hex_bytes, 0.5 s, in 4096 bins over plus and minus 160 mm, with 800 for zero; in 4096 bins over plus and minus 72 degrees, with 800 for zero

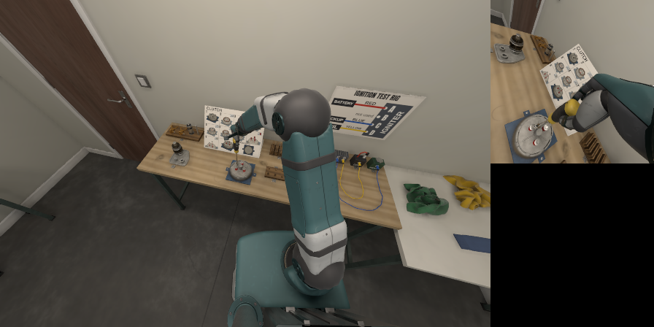R -49 630 599, -3 100 -1, -30 0 95, 16, tips 15 24 124, 15 67 125, 6 45 63. Base. Head 1 54. Camera 925, 0 81 59, 100 0 0

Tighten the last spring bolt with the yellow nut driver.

6A78BC7FC800802843FD18088547E78097B27DD800800800800800800800800
